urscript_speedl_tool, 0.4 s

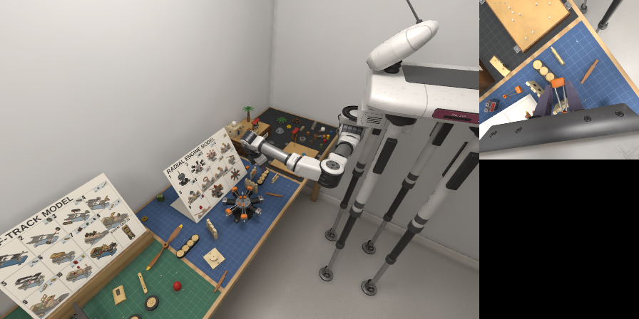R 87 825 901, 30 93 20, 50 2 -87, 25. Base. Camera 965, -2 65 76, 100 3 0

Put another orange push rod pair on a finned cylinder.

speedl(in_tool([-0.164, 0.204, -0.070, -0.15, 0.01, 0.42]), a=5)
rq_move(210)
set_base([0.000, 0.000, 0.000])
